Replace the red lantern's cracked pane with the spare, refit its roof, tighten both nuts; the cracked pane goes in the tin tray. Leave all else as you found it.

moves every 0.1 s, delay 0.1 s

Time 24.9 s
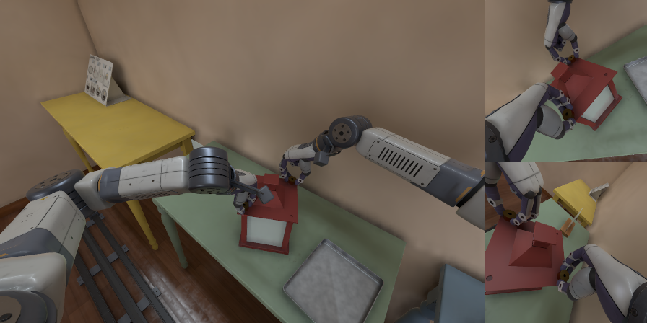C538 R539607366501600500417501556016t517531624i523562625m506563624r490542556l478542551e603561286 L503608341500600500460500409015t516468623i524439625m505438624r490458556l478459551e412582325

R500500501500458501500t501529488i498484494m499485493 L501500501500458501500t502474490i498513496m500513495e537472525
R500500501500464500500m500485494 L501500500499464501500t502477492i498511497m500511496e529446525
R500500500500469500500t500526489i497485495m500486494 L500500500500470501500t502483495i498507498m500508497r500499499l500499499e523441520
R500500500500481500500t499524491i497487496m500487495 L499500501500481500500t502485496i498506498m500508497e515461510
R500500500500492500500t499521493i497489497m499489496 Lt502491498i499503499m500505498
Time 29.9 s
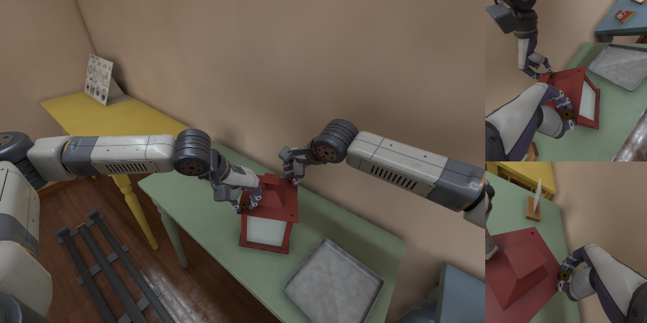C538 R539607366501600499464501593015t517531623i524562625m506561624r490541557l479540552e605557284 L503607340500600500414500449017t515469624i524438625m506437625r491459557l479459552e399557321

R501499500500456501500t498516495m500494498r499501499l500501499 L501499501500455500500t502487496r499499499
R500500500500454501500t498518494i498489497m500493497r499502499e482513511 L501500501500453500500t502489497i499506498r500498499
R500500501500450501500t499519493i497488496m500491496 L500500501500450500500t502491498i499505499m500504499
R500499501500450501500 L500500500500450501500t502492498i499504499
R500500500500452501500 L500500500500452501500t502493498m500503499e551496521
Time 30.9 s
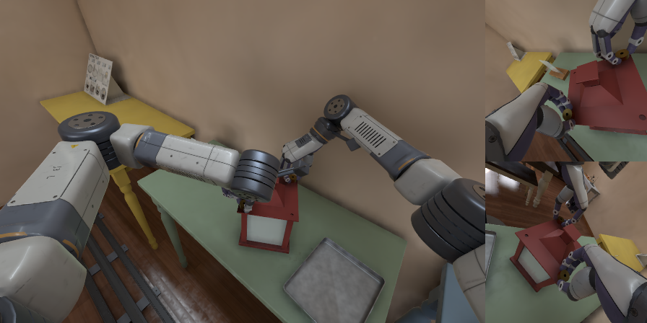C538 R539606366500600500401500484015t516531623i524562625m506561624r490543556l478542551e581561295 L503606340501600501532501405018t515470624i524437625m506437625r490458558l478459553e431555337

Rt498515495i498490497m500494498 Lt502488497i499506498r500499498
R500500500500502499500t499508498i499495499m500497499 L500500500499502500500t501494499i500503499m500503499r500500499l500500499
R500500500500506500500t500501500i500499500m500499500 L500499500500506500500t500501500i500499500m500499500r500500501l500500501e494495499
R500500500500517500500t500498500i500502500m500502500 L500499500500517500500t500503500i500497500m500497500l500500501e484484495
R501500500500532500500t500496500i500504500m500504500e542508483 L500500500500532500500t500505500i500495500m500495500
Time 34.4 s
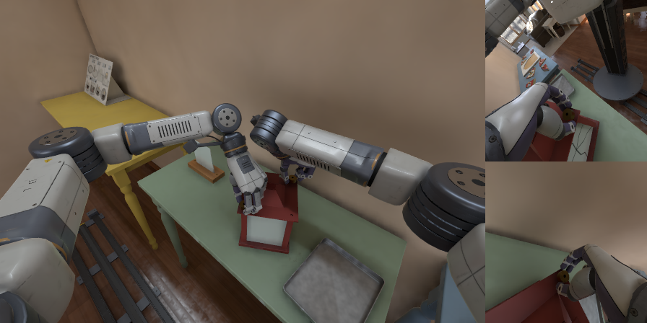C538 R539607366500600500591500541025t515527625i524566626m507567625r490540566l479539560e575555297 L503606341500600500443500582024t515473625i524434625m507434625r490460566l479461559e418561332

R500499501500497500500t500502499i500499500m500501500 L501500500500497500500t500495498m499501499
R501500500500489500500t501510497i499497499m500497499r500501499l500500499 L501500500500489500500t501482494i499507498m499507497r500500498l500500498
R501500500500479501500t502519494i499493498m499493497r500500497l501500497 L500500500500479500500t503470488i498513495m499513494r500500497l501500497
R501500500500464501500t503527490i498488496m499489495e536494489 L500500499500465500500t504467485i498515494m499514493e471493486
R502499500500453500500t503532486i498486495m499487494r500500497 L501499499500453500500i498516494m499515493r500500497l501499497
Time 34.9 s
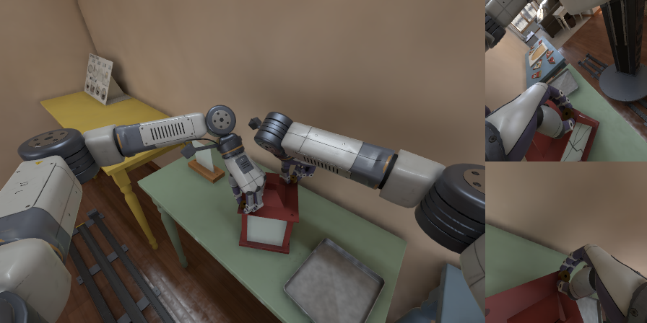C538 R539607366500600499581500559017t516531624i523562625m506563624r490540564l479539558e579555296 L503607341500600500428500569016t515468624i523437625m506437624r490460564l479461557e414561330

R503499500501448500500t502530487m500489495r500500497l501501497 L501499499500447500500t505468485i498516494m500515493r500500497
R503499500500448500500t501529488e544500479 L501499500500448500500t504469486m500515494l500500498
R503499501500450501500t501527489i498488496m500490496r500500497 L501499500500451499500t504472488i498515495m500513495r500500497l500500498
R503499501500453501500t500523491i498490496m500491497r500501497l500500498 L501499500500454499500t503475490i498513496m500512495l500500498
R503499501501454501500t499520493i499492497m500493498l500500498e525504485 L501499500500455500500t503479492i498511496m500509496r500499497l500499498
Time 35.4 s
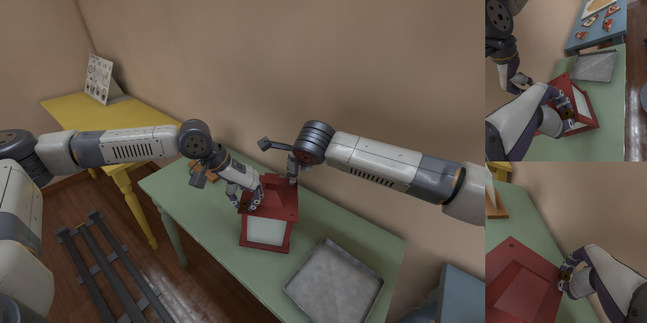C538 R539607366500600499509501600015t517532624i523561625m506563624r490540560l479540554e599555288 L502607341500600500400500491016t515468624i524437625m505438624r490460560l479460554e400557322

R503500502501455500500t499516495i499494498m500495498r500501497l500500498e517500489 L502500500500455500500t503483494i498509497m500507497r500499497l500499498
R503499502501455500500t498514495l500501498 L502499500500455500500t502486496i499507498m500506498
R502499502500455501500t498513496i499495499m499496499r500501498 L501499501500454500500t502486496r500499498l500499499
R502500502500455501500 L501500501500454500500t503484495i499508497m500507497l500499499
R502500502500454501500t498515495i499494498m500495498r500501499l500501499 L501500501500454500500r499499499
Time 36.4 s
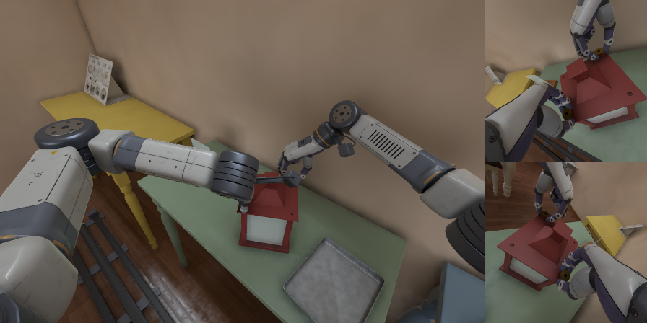C538 R539606366500600500400500508016t517532624i524562625m507564625r490543556l478542551e593563291 L503606340501600500509500400016t514468624i523437625m505437624r490458556l478458551e421557334

R499499502500481500500 L500499502500481502500m500511496
Li498512496
Rt497514496 Lt504478492i498511496m500510496
Lt503480494i499509497m500508497
Rt498509497i499495498m500496498 Lt502486496i499506498m500506498
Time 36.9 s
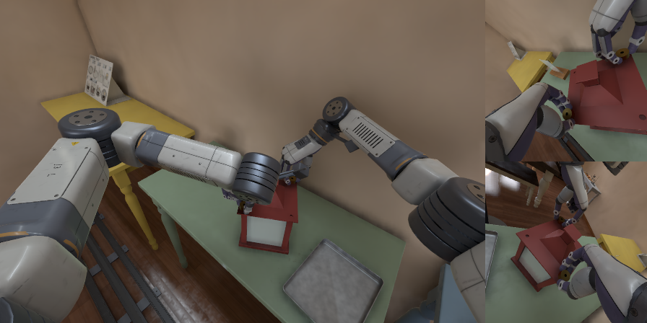C538 R539607366500600500401500484016t516532624i524562625m506564625r490543556l478542551e580561296 L503607341500600500533500405016t515469624i523438625m506438625r490457556l478458551e431553337

R499500502500504500500t499503499i500498500m500499500 L499499501500503500500t500495499i500502500m500502500
R499500502500510500500t500499500i500501500m500501500 L499500501500510500500t500501500i500499500m500499500e492489497
R500500501501525500500t500497500i500504500m500503500 L499500501500525500500t500503500i500497500m500497500e477483492
R500500501501539500500t500496500i500505500m500505500 L499500501499539500500t500504500i500495500m500495500
R500500500500547501500m500504500 L499500500499546500500
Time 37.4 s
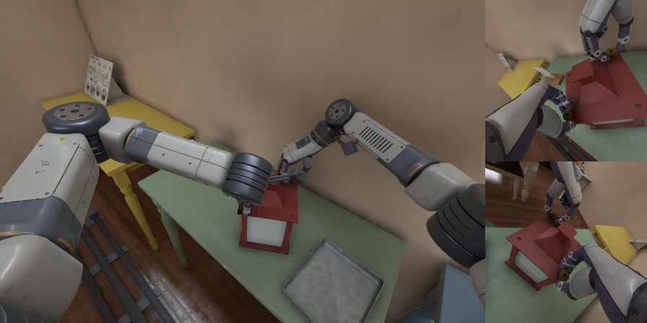C538 R540607367501600500400501506021t517529624i524565625m506566625r490543556l478542551e586562294 L503607341500600500511500401022t515472625i524436625m506436625r490457556l478458551e427549336

R499499500500548501500m500501500e540493478 L499500499500548500500i500499500
R498500499500547501500t500498500i500501500r500499502l500499501 L499500499500547500500t500501500i500499500r500502503l500502504
R499499499501545501500t499498500r500496504l501497503 L499500500500546500500m500499500r500501503l500501503
R499500499500544501500m500501500r500499505l501498505 L500501500500545499500t500501500r500502507l501502506
R500500500500543501500r500499503e503492499 L500501500500544499500r500500504l501501504
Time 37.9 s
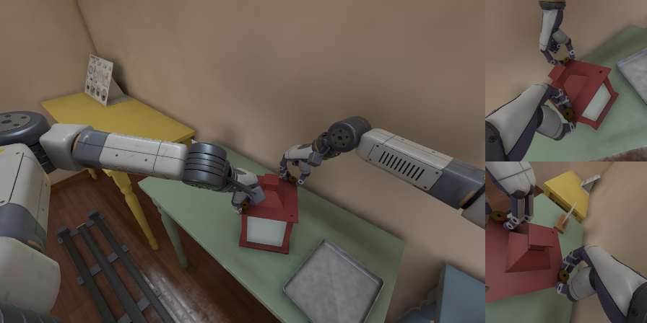C538 R539607367501600500435500576027t516526624i524568626m506568625r490541558l478540553e605559284 L503607341499600500437499422028t515475625i524432625m506432625r490458559l478460554e406550326

R499500500500543500500t499499500r499501505l500500502e497498503 L499501500500543499500r500501503l500500503e485500488
R499500501500542500500l500501503 L500500500500542499500r500500502l500500502
R500498501501542500500l500500503 L500499501500541499500r500500502
R501500500500542500500r500500502 L500501500500541500500r500500502
R500500500500543500500 L500500501500542500500r500500502l501500501e511514509
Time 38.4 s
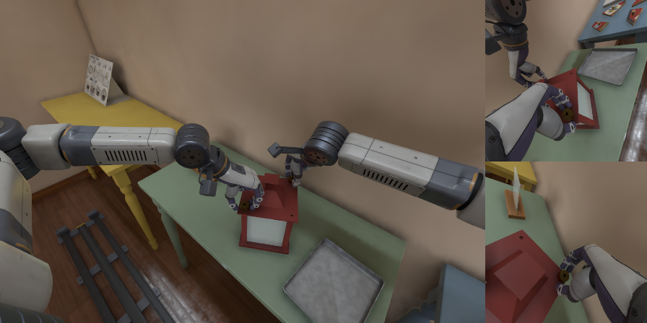C538 R539607366500600500501500600029t515525624i524568626m506569625r490541564l478540558e603556286 L503607341500600500401500484029t515475625i524432625m506432625r490459564l478461558e399550321

R499500501500547500500l500500501 L500500500500548500500l501500501e519522513
R499501501500553500500r500499501 L500501500499554500500r500501501
R499500500500558500500e449500522 L500501500499558500500
R500501500499558500500l501500501 L501500500500557500500
R500500499499541499500 L501500499500541500500
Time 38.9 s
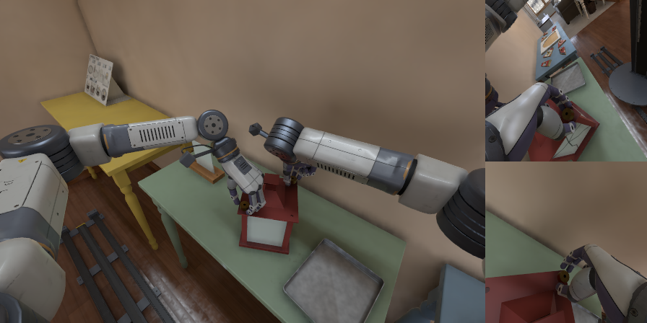C538 R539607366500600501577500564029t515525624i524568626m506569625r490540566l478539559e586555294 L503607341500600500424500565029t515475625i524432625m506432625r490460566l479461559e409558328

R500501498499520499500 L501499499500520500500
hold
hold
hold
R499500501t500505500i499494500m500496501 Lt500494500i500505500m500505500
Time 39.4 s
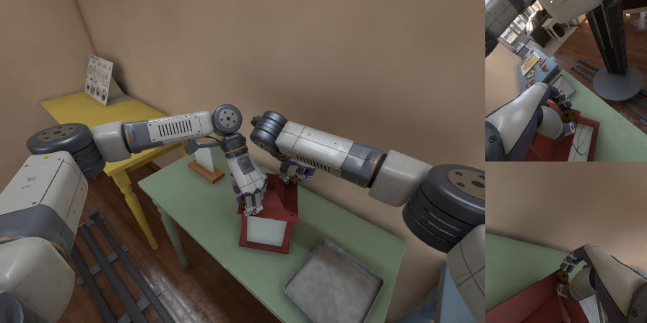C538 R539607366501600500591499541029t515525624i524568626m506569625r490540566l479539560e575556297 L503607341500600500444500583029t515475625i524432625m506432625r490460566l479461559e418559332

R499500502500499501500 L500501501500499500500
Rt500505500m500496500
R500500500500497500500t500504499i500497499 L500500500500497500500t501495498m500502499
R501500499500489500500t502519494i499491497m500492496r500500498l500500498 L500500500500489500500t502482494i499507498m500507497r500499498l500500498e491496496
R501500500500479500500t504532486i498484493m500485493r500500497 L500500500500479500500t503471488i498513495m500513494r500500497
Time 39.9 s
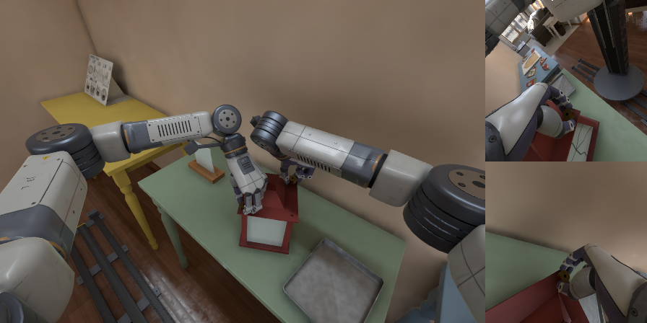C538 R539607367500600500590500544020t515529624i524563625m506565625r490540566l479539560e575556297 L503607341500600500441500581019t515470624i524436625m506436625r490460566l479461559e417559332

R501499500500464500500t504535484i497482493m499484493l501500497 L500499499500464500500t504469487i498515494m500514493l501500497
R501499500500453500500i497482494r500500497 L500499499501453500500m499514493r500500497
R502499500500449500500t503532485i497484494r500500497l501501498e545496482 L501499499500449500500m499515494r500500497l501499498e465489480
R502499501500449500500t502529487i498485494m501489495l500500498 L501499500500450499500t505473489i497513496m499514495l500500498
R502499501500451500500t501524491i498488496m501491497r500500497l500500498 L501499500500452499500t505475490i497512496m500512495r500500497l500500498
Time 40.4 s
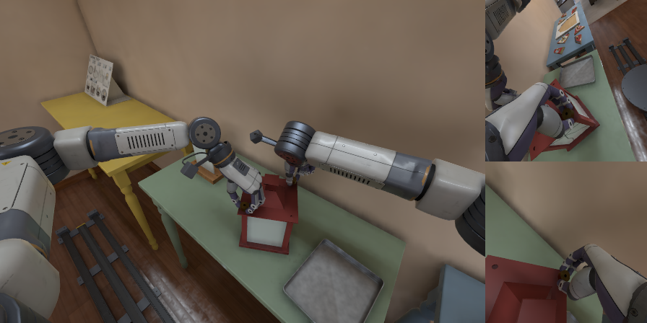C538 R539608366500600499542500591014t516532624i523561625m504561624r490540562l479540556e592555292 L503608341499600500403499525015t514467623i524438624m505438624r490460561l479460555e405557325

R501499501500454501500t499518494i499491497m501494498l500500498 L501499500500455499500t504478492i498510497m500510496l500500498
R501499501500456501500t499512496i499494498m500497499r500501497l500501498e524502485 L501499500500456500500t503483494i498508497m501507497r500499497l500499498
R501500501501456501500t498509498i499495499m501498499r500501497l500501498 L501499500500456500500t503486496i499506498m501506498l500499498
R501500501501455501500t498506498i499497499m501499499l500501498e511501493 L501499501500455500500t502488496i499505498m501505498r500499498l500499498
R501500501500455501500r500501498l500501498 L501499501500455500500t502489497r500499498
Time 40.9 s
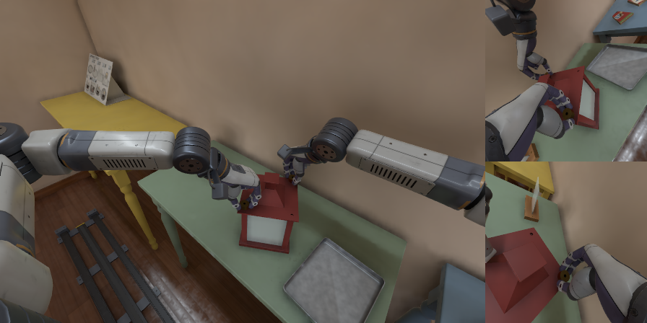C538 R539606366500600500467501594017t516530624i524562625m506562625r490541558l478541553e605555285 L503606340500600500413500451016t514468624i524437625m506437625r490459558l479459552e399553321

R501499501500456500500t499508498i499496499 L501499501500455500500l500499499
R501500501500456500500t499513496i498493498m500495498r500502499 L501499501500455500500t503485496i498507498m499507497r499499499
R501500501500453501500t500521493i498489496m499492497 L501499501500453500500t504482494i498509497m499509496r499498499
R500500501500451501500t500522493i498488496m499491497 L500499501500451501500t504481493
R500500501500452501500 L500499501500452501500t504481494
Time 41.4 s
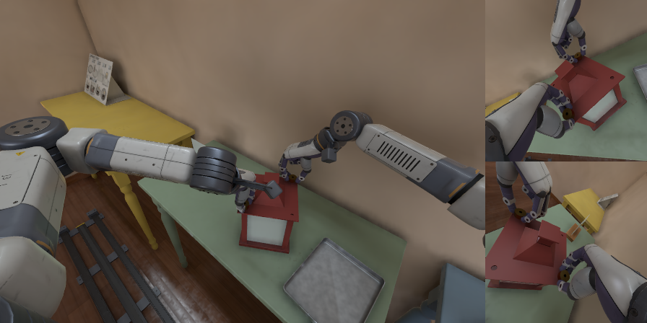C538 R539606366501600500410501544016t516531624i524562625m506562624r490543556l478542551e602561286 L503606340501600500472500404016t515468624i524437625m506437625r490457556l478458551e410554329

R500499501500454500500t500520493e450494524 L500499501500453501500t503481494e550494519
R499500501500460500500t499517494i498490497m500493497 L500499501500460501500e543482514
R499500501500475500500t499513496i498492498m500494498 L500499501500476502500
Rt498511497i498493498m501496499 L500499501500490502500t503482494m500508497
Rt498510497 Lt503483495i498509498
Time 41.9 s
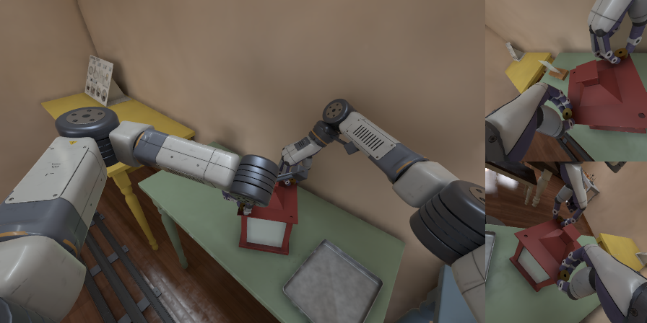C538 R539608367500600500401500484016t516531624i524562626m506562625r490543556l478542551e581562296 L503609340501600500532500405016t515468624i524437625m505437625r490457556l478458551e430553337

Rt498508498i499494499m501497499
Rt498507498i499495499m500497499 Lt503486496i499507498m500507498
R500500500500503500500t499503499i500498499m500499499 L499499501500503500500t501493498i500503499m500503499
R500500500500507500500t500500499i500500499m500501500 L499500501500507500500t500500499i500499500m500499500e493492498
R500500501500520500500t500498500i500503500m500503500 L500500501500519500500t500502500i500497500m500497500
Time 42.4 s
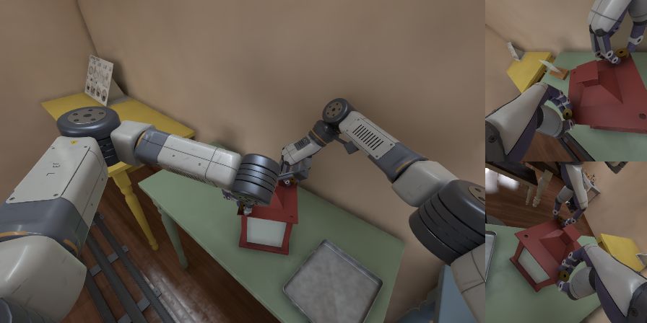C538 R539608366500600500401500486018t516530624i524562626m506563625r490543556l478542551e581562296 L503608341500600500530500405017t515469624i524437625m505438625r490457556l478458551e431553337

R500500501500535500500t500496500i499505500m500504500 L500500501500534500500t500503500i500495500m500495500
R500500500500545500500t500495500i499506500m500505500r500498502l500499501 L499500500500545500500t500502500m500496500e453497483
R499500499500547501500t500496500r500497504l500499503 L498500499500548500500i500498500
R499500499500547501500i500502500r500498506e535489480 L498500499500548500500t499501500
R499500499500546501500l501499506 L499500500500546500500t499502500r500501502l500501501
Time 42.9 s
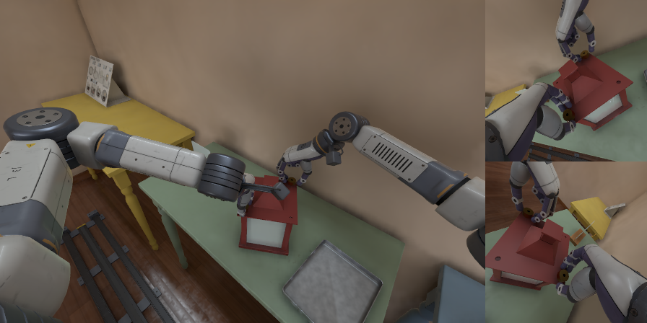C538 R539609367501600500412501548029t515525624i523569626m506569625r490540559l478541553e599565287 L503609341500600500468500405026t515473624i524433625m505433625r490457556l478458551e415550331

R500500499500545500500r500500503l501500504 L500500500500545500500i500499500m500499500r500502504l501502503
R499500500500544501500r500500502l500500503e506485496 L500500500500544500500t500501500m501499500r501503505l501502506e473498482
R500500500500543501500r500500502l500500502 L499501500499544499500r500501506l501502504
R499499501500543500500r500500502 L499501500499543499500l500500502
R499499501500542500500r500500502 L500500501500541499500r500500504l500500502
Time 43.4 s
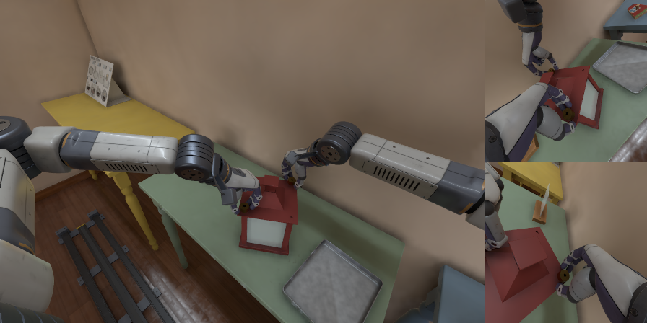C538 R539609366500600500469500595030t515524624i523569626m506569625r490540564l478540558e606557284 L502609341499600500411499453028t515475624i524432625m506432625r490460562l479461556e400550322

R500500501500542500500r500500502 L500500501500541499500r500500502
R500500500500543500500l501499501 L501500501500542499500r500500502l501501502
R500500500500546500500e469495517 L501500500500546500500r500500502l500500502e516517513
R500500500500551500500 L500500500500552500500
R500500501500556499500 L500500500500557500500l500500501
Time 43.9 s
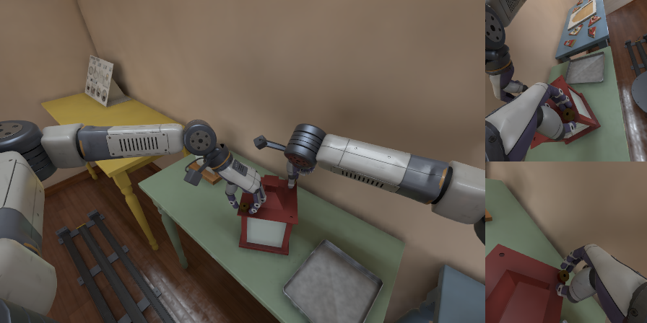C538 R539608366499600500542500591030t515524624i523569626m506569625r490540566l479539560e596554290 L503608341499600500403499525028t515475624i524432625m506432625r490459566l478461559e402553323

R499500500500559500500e445503521 L500500500500559500500
R499501499499548500500 L501500499500547500500
R500500499499526500500 L500500499500526500500
hold
hold
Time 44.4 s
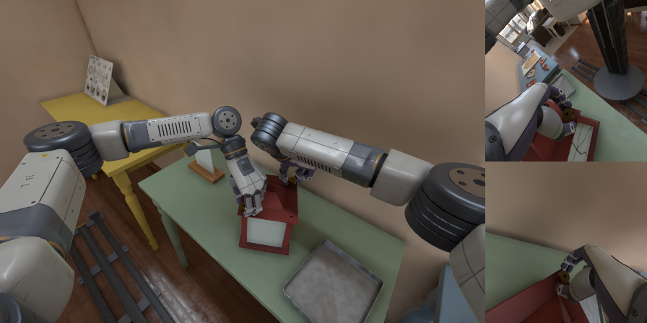C538 R539608366500600500591500541030t515524624i523569626m506569625r490540566l479539560e575555297 L503608340501600500444500583028t515475624i524432625m506432625r490460566l478461559e417558332

L500500500
Rt500504500i500495500m500496500 Lt500495500i500505500m500505500
hold
R500501500500499500500t500504500i500494500m500496500 L501500500500499500500t500495500m500505500
Rt500504500m500496500 L501500500500498500500t501495498i499502499m500502499r500500499
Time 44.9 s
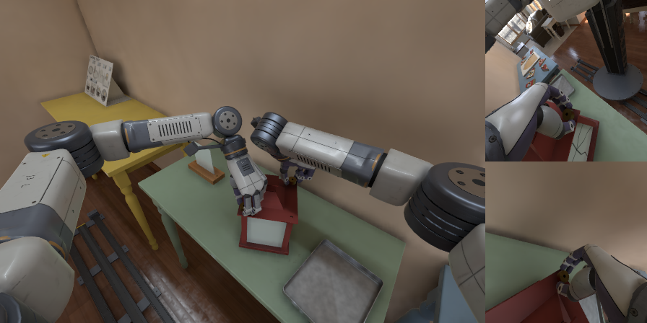C538 R539608366500600500591500541023t515527624i523565626m506566625r490540566l479539560e575555297 L503608341500600500444500583021t515471624i524436625m506435625r490460566l478461559e417558332

R500500500500497500500t499500500i500499500m500500501 L501500500500497500500t502479493i498509497m499509496r500500497l501499498
R500500501500490500500t500511497i499494498m500495498r500500499l500500499 L500500500500490500500t503472489i498513495m499512494
R501500500500479500500t502522493i498489496m499491496r500500497l500500497 L500500500500479500500t503472489i498513496m499512495r500500497l501499497
R501500500500464500500t502519494i499491497 L500499499500464500500t504471488i498515495m500512495r500500497e472495486
R501499500500453500500t502521493i499490497r500500497l501500497 L500499499500453500500m500513495r500500497l500500498
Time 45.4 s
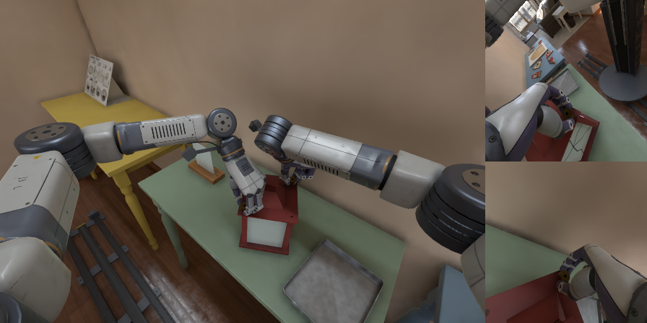C538 R539608366500600500581500559016t516531624i523562625m506563624r490540564l479539558e579555296 L503608341500600500428500569016t514468623i524437625m506438624r490459563l479460557e414558330

R502499500500449500500t502522492i499489496m500491496r500500497l501501497e544495482 L501499499500449500500t504472489m500512495r500500497l500500498
R502500500500450500500t502525490i498488496m500490495 L501499500500450499500t504473489i498514495r500500497l500500498
R502500500500452500500t502527489i498486495m500488495r500500497l500500498 L501499500500453499500t504474490i498512496m499511495l500499498
R502499500500454501500r500500497l500500498 L501499500500455499500t504479492i498510497m499508496r500499497l500499498e487490490
R502499501500456501500t501524491i498487496m500489496l500500498 L501499500500456500500t503483495i498507498m500506498l500499498
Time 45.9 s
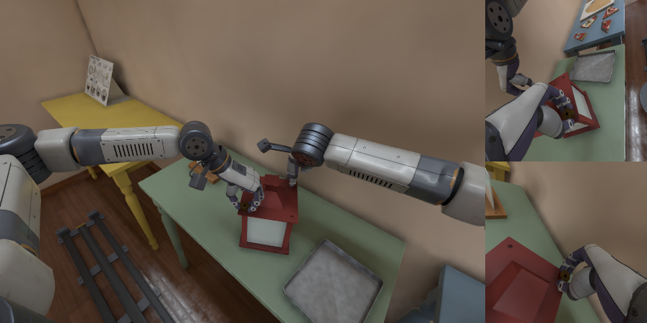C538 R539608366501600499511501599015t517532624i524561625m506562624r491540560l479540554e599554288 L503608341500600500400500493016t514468624i524438625m506438624r490460559l479460554e400554322

R501500501501457501500t500522492i498488496m500490496r499501498l500501498e517500489 L501500500500456500500t503485495i499506498m500505498l500499498
R501500501501457501500t500518494i498490497m500492497r499501498 L501500500500457500500t503487496r499499498
R501500501500457500500t499512496i499493498m499495498l500501499 L501500501500457500500t503488496m500504498
R501500501500457500500t499509498i499495499m499496499r500501499l500501499 L501500501500457500500t503486496i499507498m500506498
R501500501500457501500t499506498i499497499m500498499 L501499501500456500500t503480494i498510497m500508497r500499500
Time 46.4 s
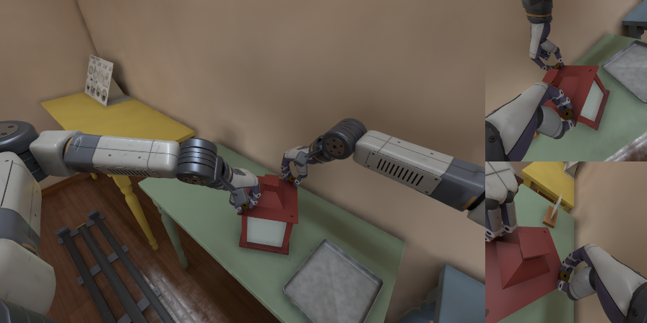C538 R539608366501600500441501581016t516531624i524561625m506562625r490541557l479541552e606557284 L503608341500600500431500428017t514469624i524437625m506438624r490458556l478458551e401553323

R501500501500455501500i499496499r500502499 L501499501500455500500t504476491i498512496m499510496
R501500501499453501500t499507498 L501500501500453501500t504476491
R501500501500452501500t499510497i499494498m500496498 L501500501500452501500t504477492e551501524
R500500501500453500500t499515495i498491497m499493497 L501500501500453501500t504479493i498511497r500499499
R500500501500458500500t500517495i498490497m499492497 L500499501500458501500t504480493i498510497m500508497
